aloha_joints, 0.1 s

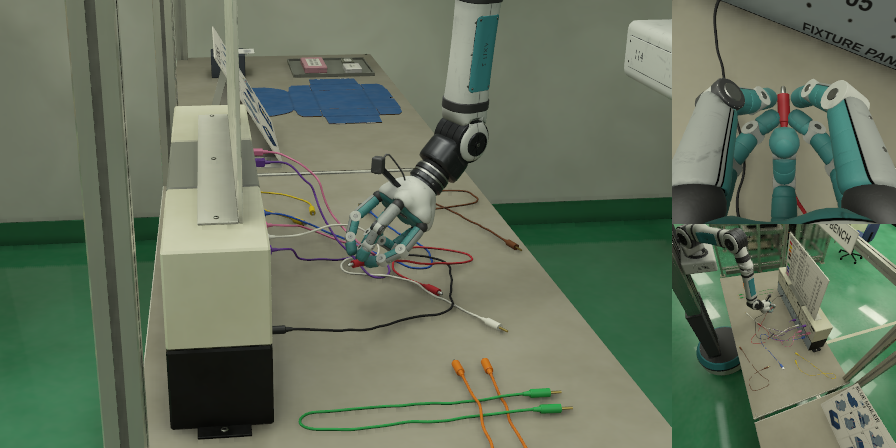R joints 49 72 103 100 46 -28, 504 -239 98, 66 32 -68, -25 -76 -60, 22, tips 0 -24 146, 23 -8 147, 8 7 145, 13 -17 93, -9 -6 144. Torso joints 970. Base. Camera 737 1249 716, -11 -93 -35, -99 12 0
[0.855, 1.256, 1.795, 1.752, 0.803, -0.494, 0.14, 0.000, -0.024, 0.146, 0.023, -0.008, 0.147, 0.008, 0.007, 0.145, 0.013, -0.017, 0.093, -0.009, -0.006, 0.144, 0.970, 0.000, 0.000, 0.000]

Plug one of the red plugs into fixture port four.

[0.705, 1.250, 1.846, 2.167, 0.790, -0.576, 0.05, 0.000, -0.024, 0.146, 0.023, -0.008, 0.147, -0.002, -0.002, 0.137, 0.013, -0.017, 0.094, 0.003, 0.001, 0.136, 0.970, 0.000, 0.000, 0.000]
